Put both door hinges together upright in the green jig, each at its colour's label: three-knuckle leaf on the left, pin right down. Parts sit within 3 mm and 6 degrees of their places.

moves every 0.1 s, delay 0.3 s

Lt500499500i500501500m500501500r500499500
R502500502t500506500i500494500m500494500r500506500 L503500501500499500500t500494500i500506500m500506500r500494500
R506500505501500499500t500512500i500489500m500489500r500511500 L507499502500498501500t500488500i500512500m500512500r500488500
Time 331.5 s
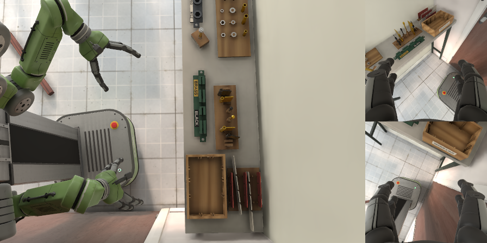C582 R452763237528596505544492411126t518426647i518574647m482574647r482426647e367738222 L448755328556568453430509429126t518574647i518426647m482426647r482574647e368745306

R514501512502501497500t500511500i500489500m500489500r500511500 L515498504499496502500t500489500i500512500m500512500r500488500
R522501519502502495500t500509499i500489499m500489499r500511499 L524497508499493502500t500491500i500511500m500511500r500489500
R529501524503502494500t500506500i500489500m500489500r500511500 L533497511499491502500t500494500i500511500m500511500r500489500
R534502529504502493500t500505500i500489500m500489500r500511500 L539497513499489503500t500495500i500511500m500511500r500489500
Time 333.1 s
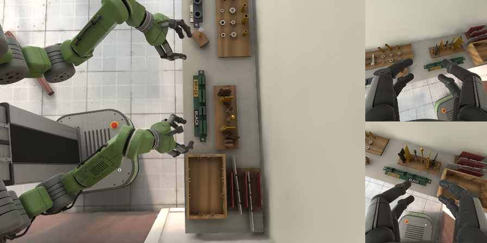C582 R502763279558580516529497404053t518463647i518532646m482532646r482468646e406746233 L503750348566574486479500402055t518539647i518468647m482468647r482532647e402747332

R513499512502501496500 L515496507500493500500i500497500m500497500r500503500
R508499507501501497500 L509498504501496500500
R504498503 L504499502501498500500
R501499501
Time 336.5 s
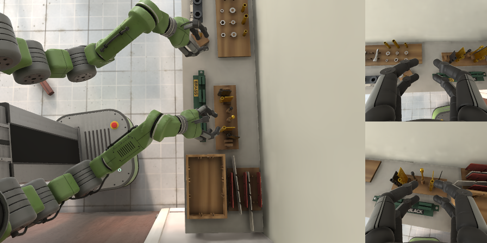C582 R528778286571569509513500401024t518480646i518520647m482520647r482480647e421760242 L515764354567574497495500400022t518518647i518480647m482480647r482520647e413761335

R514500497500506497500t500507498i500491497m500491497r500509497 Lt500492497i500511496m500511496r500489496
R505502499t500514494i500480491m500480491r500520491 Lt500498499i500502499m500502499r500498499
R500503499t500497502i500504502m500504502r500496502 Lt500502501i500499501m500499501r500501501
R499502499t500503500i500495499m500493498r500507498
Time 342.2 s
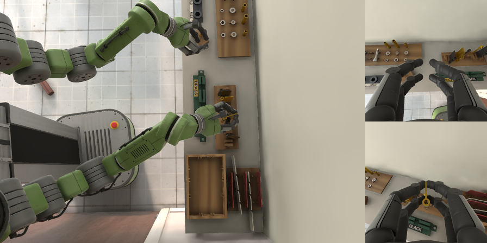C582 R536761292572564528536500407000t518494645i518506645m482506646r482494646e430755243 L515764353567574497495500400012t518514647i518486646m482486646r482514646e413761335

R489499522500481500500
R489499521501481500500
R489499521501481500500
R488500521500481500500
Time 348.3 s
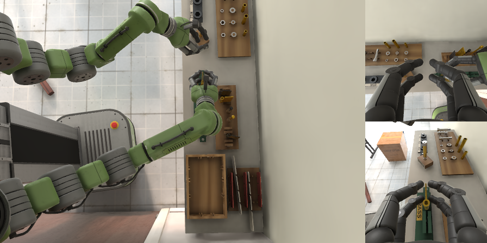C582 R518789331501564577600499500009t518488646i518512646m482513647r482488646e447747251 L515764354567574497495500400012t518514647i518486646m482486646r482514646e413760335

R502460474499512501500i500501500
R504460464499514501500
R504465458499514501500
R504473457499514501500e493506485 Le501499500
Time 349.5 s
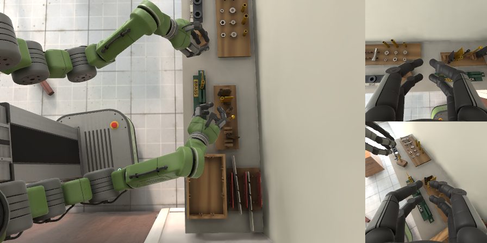C582 R524760289537568563585502448012t518486647i518514647m482514646r482486646e434754235 L517764350564576497496500400012t518514647i518486646m482486646r482514646e415759334

R505499458499515501500 L519498460500499507500e528486486
R504499458498514501500 L519498460500498507500e528486485
R504499458498514501500 L518501460500498507500
R504499459498515501500 L518507460500499507500
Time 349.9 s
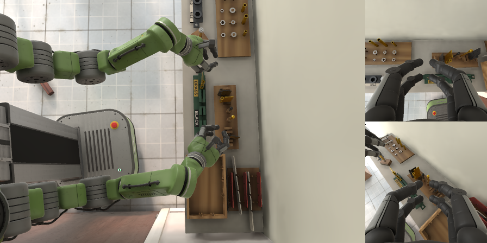C582 R526760270549570552572502430012t518486647i518514647m482514646r482486646e430756230 L525764334555583498498500400012t518514647i518486646m482486646r482514646e426754329

R505500459498515501500 L516516464500499507500
R505499459498515501500 L513525471500499507500
R505499460498515501500 L509528481500499505500
R504499462498515501500 L504525491
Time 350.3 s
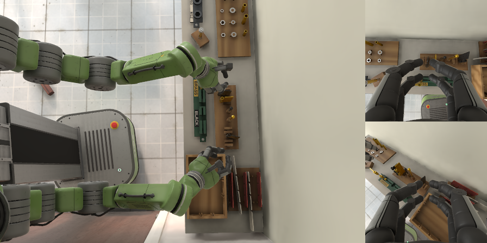C582 R529760252557572539555501417012t518486647i518514647m482514646r482486646e428756227 L532768317546589500500500400012t518514647i518486646m482486646r482514646e436748321

R503499469499513501500 L500518498500500500500
R501498479499511501500 L498511501
R500498489499508500500 L498506501
R500499496
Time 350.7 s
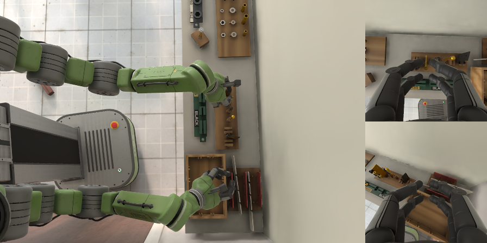C582 R531760235563574525536501407012t518486647i518514647m482514646r482486646e427756224 L535778311541591501501501400012t518514647i518486646m482486646r482514646e437748319

hold
hold
hold
hold
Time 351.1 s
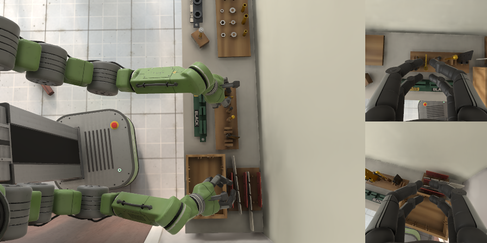C582 R532760232564574520530500405012t518486647i518514647m482514646r482486646e427756224 L535780311541591501501500400012t518514647i518486646m482486646r482514646e437748319

R498499501
R498499502 L498499502
hold
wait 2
L499506500
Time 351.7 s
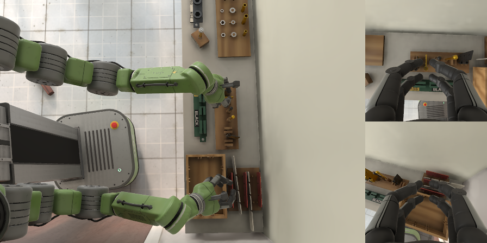C582 R532760232564574520530500405012t518486647i518514647m482514646r482486646e427756225 L535780312541591501501500400012t518514647i518486646m482486646r482514646e436749319

L499513501499500501500
L499520501
L499523501
L498521500
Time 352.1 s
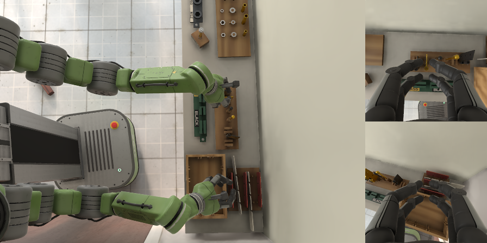C582 R532760232564574520530500405012t518486647i518514647m482514646r482486646e427756225 L535783312540591500501500400012t518514647i518486646m482486646r482514646e436749319

L499513500
L499506500
hold
hold
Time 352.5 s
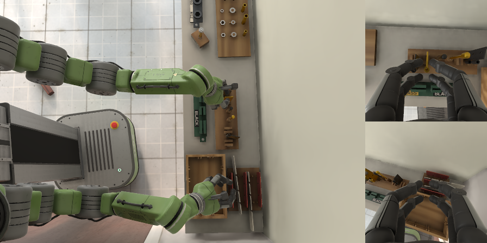C582 R532760232564574520530500405012t518486647i518514647m482514646r482486646e427756225 L535792312540592500501500400012t518514647i518486646m482486646r482514646e435751320

Lt500497500i500503500m500503500r500497500
Lt500495500i500505500m500505500r500495500
Lt500494500
Lt500494500i500505500m500505500r500495500
Lt500495500i500505500m500505500r500495500
Lt500499500i500501500m500505500r500495500
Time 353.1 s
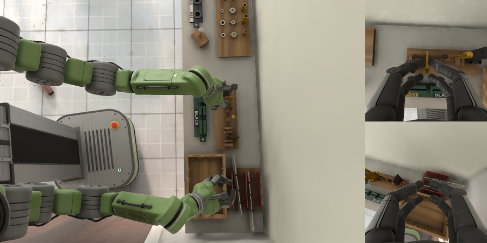C582 R532760232564574520530500405012t518486647i518514647m482514646r482486646e427756225 L535792312540592500501500400005t518510647i518489647m482489647r482511647e434751320

Lt500493496i500510495m500508496r500492496
Lt500482490i500526485m500524486r500476486
Lt500472481i500539472m500536472r500464472
Lt500470479i500541468m500538469r500462469
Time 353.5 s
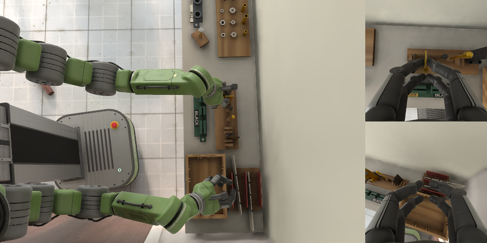C582 R532760232564574520530500405012t518486647i518514647m482514646r482486646e427756225 L535792312540592500501500400000t518507647i518491647m482494647r482506647e434751320

Li500541469m500538470r500462470
L498492500t500471481
L498486500
L499485500
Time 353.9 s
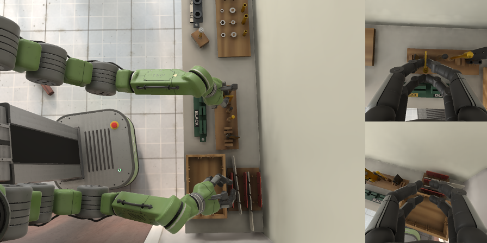C582 R532760232564574520530500405012t518486647i518514647m482514646r482486646e427756225 L535792312540592500501500400000t518505645i518493646m482495645r482505645e434751320

L499487501
L499491501
hold
hold
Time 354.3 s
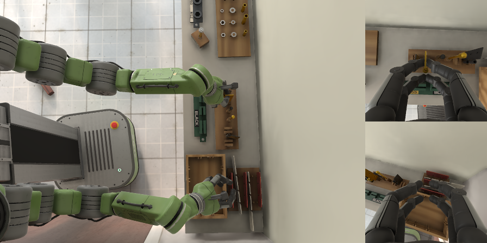C582 R532760232564574520530500405012t518486647i518514647m482514646r482486646e427756225 L535787312540591500501500400000t518505646i518493646m482495645r482505645e435750320

L499499500500505500500
L498499501500511499500
L495499502500516499500
L493499503500518500500
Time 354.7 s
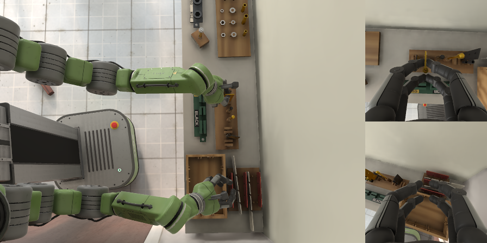C582 R532760232564574520530500405012t518486647i518514647m482514646r482486646e427756225 L535786312540592499498500400000t518504646i518493646m482495645r482505645e435750320

L492500504500519500500
L492499504500520499500
L491499504500520499500
L490499504500519500500
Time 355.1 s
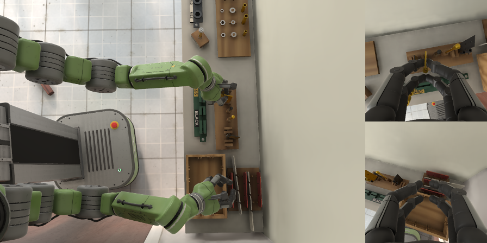C582 R532760232564574520530500405012t518486647i518514647m482514646r482486646e427756225 L533786313539591489473500404000t518504646i518493646m482495645r482505645e434751323

L490500504500519500500
L491499504500520499500
L491499504500520500500
L490499504500520500500
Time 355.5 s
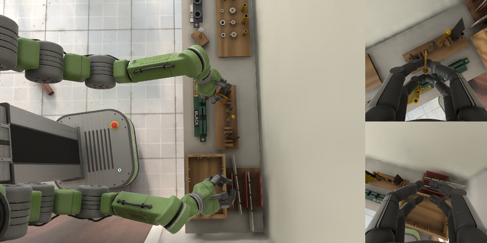C582 R532760232564574520530500405012t518486647i518514647m482514646r482486646e427756225 L529786314535591478446501416000t518504646i518493646m482495645r482505645e433752326

L491499505500519500500
L491499504500519500500
L491499504500519500500
L491499504500520499500
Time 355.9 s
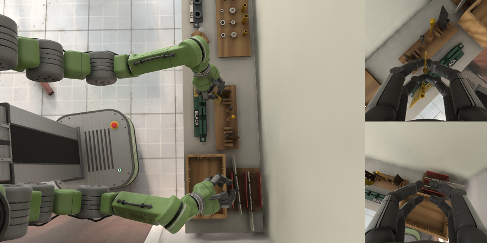C582 R532760232564574520530500405012t518486647i518514647m482514646r482486646e427756225 L525786315528591469424501435000t518504646i518493646m482495645r482505645e434751329

L491499503500520499500
L490499503501519500500
L491499503501519500500
L493499503500520500500
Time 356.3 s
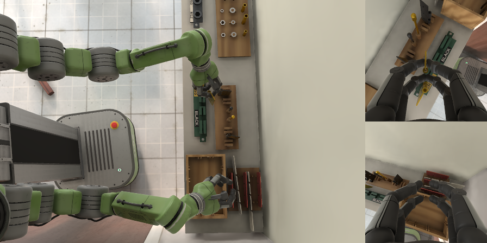C582 R532760232564574520530500405012t518486647i518514647m482514646r482486646e427756225 L522786317519591462408502460000t518504646i518493646m482495645r482505645e435749331

L495499502500519500500
L496499502500517500500
L497500501500512500500
L498501501500506500500
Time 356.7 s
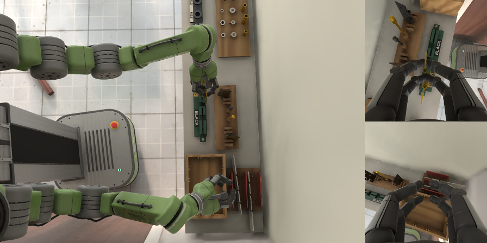C582 R532760232564574520530500405012t518486647i518514647m482514646r482486646e427756225 L519786318507591459401503488000t518504646i518493646m482495645r482505645e439746333

L498501500500502500500
L498500500
hold
hold
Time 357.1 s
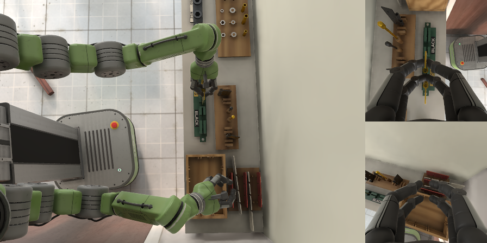C582 R532760232564574520530500405012t518486647i518514647m482514646r482486646e427756225 L518787318502591458400503500000t518504646i518493646m482495645r482505645e441744333

hold
hold
L499499500
hold
L499499500
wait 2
L499500500
L499501499
L498501499
L498501500
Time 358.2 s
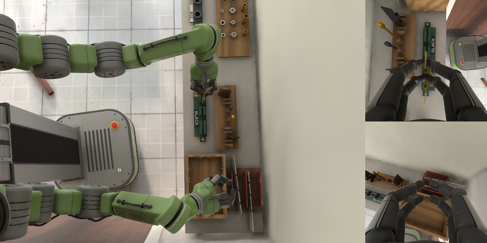C582 R532760232564574520530500405012t518486647i518514647m482514646r482486646e427756225 L518787318503591458400503500000t518504646i518493646m482495645r482505645e441745333

L499502500t500472482i500541468
L499503500
L499503500
hold
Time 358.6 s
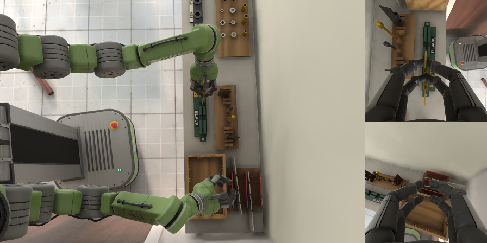C582 R532760232564574520530500405012t518486647i518514647m482514646r482486646e427756225 L518788318503591459400503500000t518504646i518493646m482495645r482505645e441745333

hold
L498499500
hold
hold
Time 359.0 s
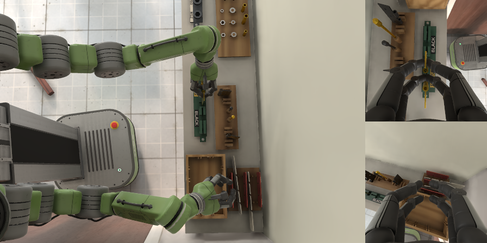C582 R532760232564574520530500405012t518486647i518514647m482514646r482486646e427756225 L518790318503591458400503500000t518505646i518493646m482495645r482505645e441745333

L499502500
L499505500
L499506500
L499504500t500478487i500533478m500530480r500470480
Lt500492497i500513495m500511495r500489495
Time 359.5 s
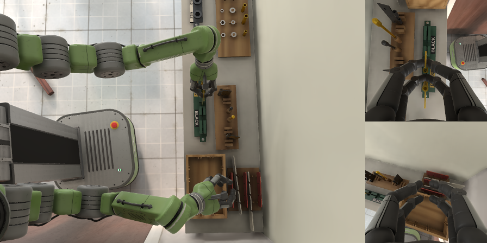C582 R532760232564574520530500405012t518486647i518514647m482514646r482486646e427756225 L518791318502591459400503500000t518505646i518493646m482495645r482505645e440746333

Lt500501500i500499500m500499500r500501500
Lt500501500
Lt500501499i500498499m500499499r500501499
L499500500t500502499i500499499m500499499r500501499
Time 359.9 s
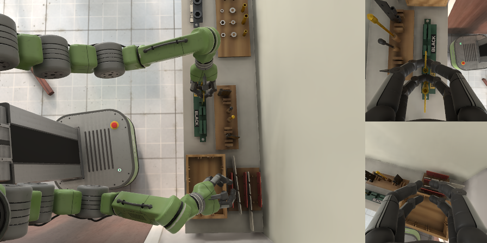C582 R532760232564574520530500405012t518486647i518514647m482514646r482486646e427756225 L518792318503591458400503500000t518506646i518492646m482495645r482505645e440746333

Lt500506500i500495500m500495500r500505500
Lt500510500i500492500m500492501r500508501
Lt500508501i500494501
Lm500494501r500506501
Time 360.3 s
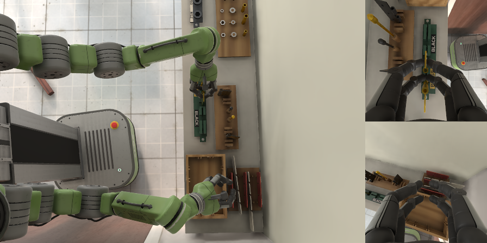C582 R532760232564574520530500405012t518486647i518514647m482514646r482486646e427756225 L518792318503591458400503500003t518508646i518490646m482492645r482508645e440746333

hold
L499500499496500500500
L499501498491501500500
L499501497486501500500
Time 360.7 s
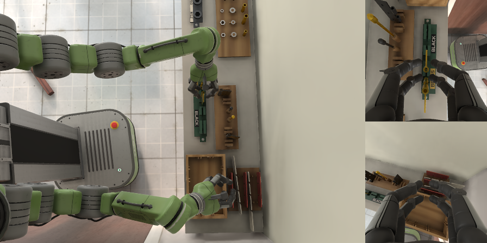C582 R532760232564574520530500405012t518486647i518514647m482514646r482486646e427756225 L518792318503591458400503500018t518517647i518483647m482485646r482515646e440746333

L499502496484500501500
L499502495482500501500
L499502495482500500500
L499502496483500500500
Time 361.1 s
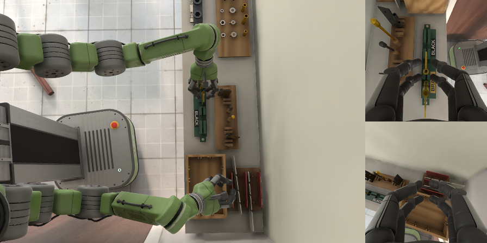C582 R532760232564574520530500405012t518486647i518514647m482514646r482486646e427756225 L518793316502584445400502500018t518517647i518483647m482483646r482517646e441745337

L499502496484500500500
L499501497487500500500
L499500497492500500500
L499499499496500500500
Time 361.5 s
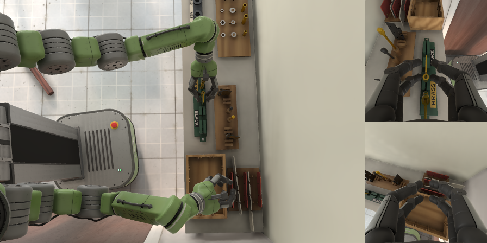C582 R532760232564574520530500405012t518486647i518514647m482514646r482486646e427756225 L518794314501567426400501500018t518517647i518483647m482483646r482517646e444743341

hold
hold
L498499499t500497500i500503500m500502500r500498500
Lt500495500i500505500m500504500r500496500
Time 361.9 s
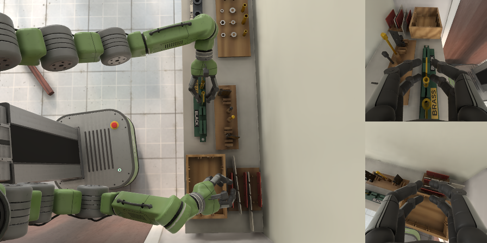C582 R532760232564574520530500405012t518486647i518514647m482514646r482486646e427756225 L518794313500559419400500500018t518517647i518483647m482483646r482517646e445741343

Lt500495500i500505500
Lt500495500i500506500m500504500r500496500
Lt500495500i500506500m500504500r500496500
Lt500495500i500506500m500504501r500496501
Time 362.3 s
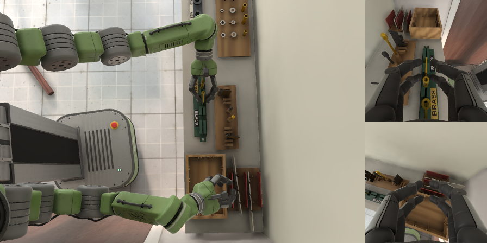C582 R532760232564574520530500405012t518486647i518514647m482514646r482486646e427756225 L518794313500559419400500500012t518514647i518486647m482486646r482514646e445741343

Lt500495500i500506500m500504501r500496501
Lt500499500i500501500m500505500r500495500
Lt500498499i500503499m500502499r500498499
Lt500487493i500520490m500517491r500482491
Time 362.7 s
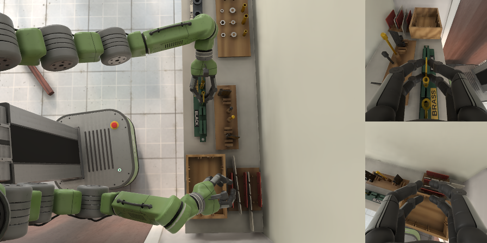C582 R532760232564574520530500405012t518486647i518514647m482514646r482486646e427756225 L518794313500559419400500500001t518508647i518492647m482490647r482510647e445741343

Lt500475485i500535477m500532479r500468479
Lt500469479i500543466m500540469r500460469
Lm500539470r500461470
L499499502m500539471r500462471
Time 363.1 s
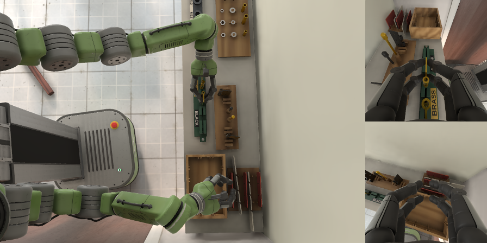C582 R532760232564574520530500405012t518486647i518514647m482514646r482486646e427756225 L518794313500559419400500500000t518507646i518493647m482493646r482507646e445741343

L498499505
L498499508
L498499510
L499499511
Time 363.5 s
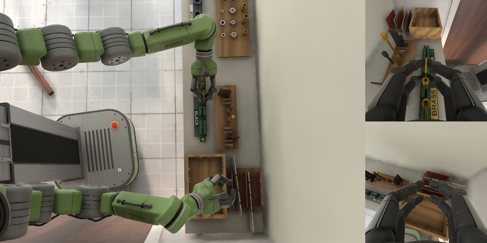C582 R532760232564574520530500405012t518486647i518514647m482514646r482486646e427756225 L518794313500559419400500500000t518506646i518494646m482494645r482506645e445741343

L499499510
L498499510
L498498510
L498498507
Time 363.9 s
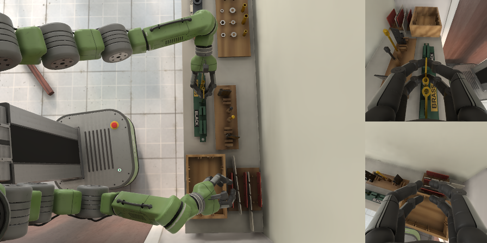C582 R532760232564574520530500405012t518486647i518514647m482514646r482486646e427756225 L518794318500558419400500500000t518506646i518494646m482494645r482506645e446738346

L498499504
L498499502
hold
hold
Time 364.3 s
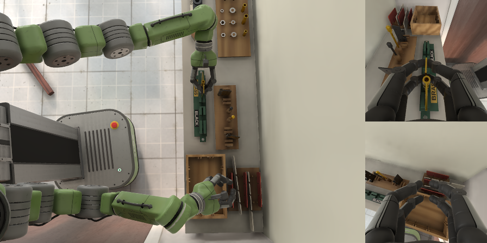C582 R532760232564574520530500405012t518486647i518514647m482514646r482486646e427756225 L518794321500558419400500500000t518506646i518494646m482494645r482506645e447737347

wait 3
L498499499
hold
hold
R499499500t500496500i500504500m500504500r500496500 Lt500484492i500524486m500521489r500479489
Lt500499500i500501500m500501500r500499500
Rt500496500m500504500 Lt500501500i500499500m500499500r500501500
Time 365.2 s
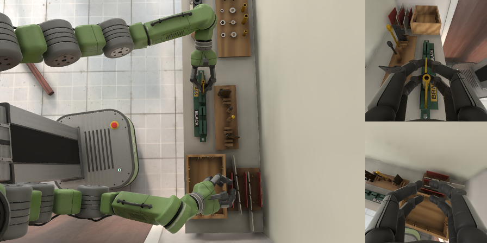C582 R532760232564574520530500405012t518486647i518514647m482514646r482486646e427756225 L518794321500559419400500500000t518506646i518494646m482494645r482506645e447737347

Lt500501500i500499500m500499500r500501500
Lt500502499i500499499m500499499r500501499
Lt500502499i500498499m500498499r500502499
Lt500505500i500494500m500495500r500505500
Lr500506501
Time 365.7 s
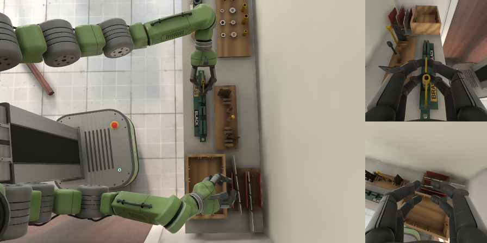C582 R532760232564574520530500405020t518482647i518518647m482518647r482482646e427756225 L518794321500559419400500500001t518508646i518491647m482491646r482508646e447737347

Li500496500r500504501
Li500499500
L498494499
L498486499
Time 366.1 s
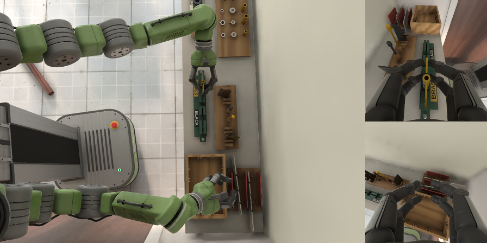C582 R532760232564574520530500405020t518482647i518518647m482518647r482482646e427756225 L518794321500559419400500500011t518513646i518486647m482487646r482513646e447737347

L498476500e496505498
L498466500500499500500e495506498
R499499503 L498460503500495501500e489508499
R499499508500502500500 L497457507500489501500e484512500
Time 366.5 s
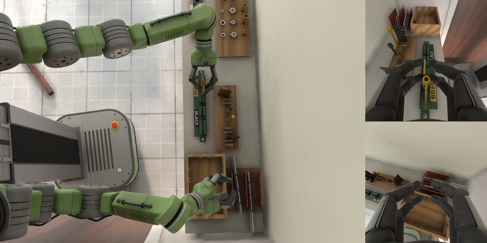C582 R532760232564574520530500405020t518482647i518518647m482518647r482482646e427756225 L518791321500559419400500500011t518513646i518486647m482486646r482514646e445739347

R499499517500503501500 L496458512500484501500
R500499529500504501500 L496458515500482501500
R501499537499505501500 L496458518500481501500
R502499541499505501500 L496457518500481501500
